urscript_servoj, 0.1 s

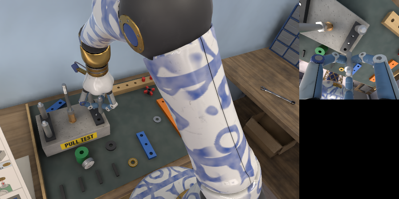R joints -39 29 -32 107 19 50 88, 488 106 925, 0 0 -100, 0 -100 0, 13, tips 0 -15 131, 13 7 132, -12 7 132. Torso joints 516. Base. Camera 42 229 1453, 56 -40 -73, -47 -88 11
servoj([-0.6803, 0.4975, -0.5529, 1.8616, 0.3312, 0.8770, 1.5336])
rq_move(232)
set_thumb([0.000, -0.015, 0.131])
set_index([0.013, 0.007, 0.132])
set_middle([-0.012, 0.007, 0.132])
set_torso([0.516])
set_base([0.000, 0.000, 0.0000])

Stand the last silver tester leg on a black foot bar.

servoj([-0.7033, 0.4932, -0.5467, 1.8821, 0.3330, 0.8650, 1.5558])
rq_move(255)
set_thumb([0.000, -0.010, 0.129])
set_index([0.004, 0.002, 0.127])
set_middle([-0.004, 0.002, 0.127])
